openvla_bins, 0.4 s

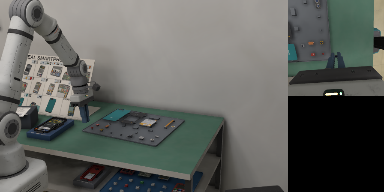R -252 102 1819, 13 97 22, -43 26 -87, 9. Base. Camera 1539, -1 -95 -31

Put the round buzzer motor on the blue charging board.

57 130 124 122 122 129 15 128 128 128
